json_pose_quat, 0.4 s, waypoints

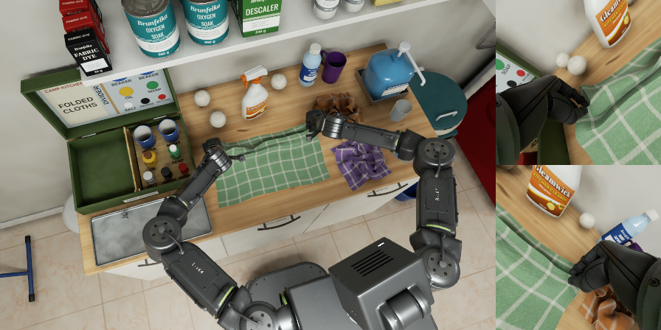R 641 -176 950, 2 0 -100, 100 3 2, 0, tips 13 27 104, 18 40 105, 3 38 106, -10 38 102, -24 40 92. L 634 179 951, 2 0 -100, -100 1 -2, 0, tips 16 -34 103, 22 -44 106, 3 -37 105, -11 -39 102, -23 -59 92. Base. Camera 138 225 2077, 35 -11 -93, -29 -96 1
{"right": {"position": [0.641, -0.176, 0.950], "rotation": [0.007, 0.698, 0.716, 0.007], "gripper": 0.000, "thumb": [0.013, 0.027, 0.104], "index": [0.018, 0.040, 0.105], "middle": [0.003, 0.038, 0.106], "ring": [-0.010, 0.038, 0.102], "little": [-0.024, 0.040, 0.092]}, "left": {"position": [0.634, 0.179, 0.951], "rotation": [0.006, -0.702, 0.712, -0.006], "gripper": 0.000, "thumb": [0.016, -0.034, 0.103], "index": [0.022, -0.044, 0.106], "middle": [0.003, -0.037, 0.105], "ring": [-0.011, -0.039, 0.102], "little": [-0.023, -0.059, 0.092]}, "base": [0.000, 0.000, 0.000]}

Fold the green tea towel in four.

{"right": {"position": [0.638, -0.176, 0.957], "thumb": [0.016, 0.052, 0.094], "index": [0.016, 0.026, 0.098], "middle": [0.004, 0.031, 0.102], "ring": [-0.010, 0.039, 0.102], "little": [-0.024, 0.041, 0.092]}, "left": {"position": [0.632, 0.179, 0.958], "thumb": [0.016, -0.053, 0.094], "index": [0.016, -0.029, 0.099], "middle": [0.004, -0.032, 0.101], "ring": [-0.010, -0.039, 0.102], "little": [-0.023, -0.058, 0.092]}}
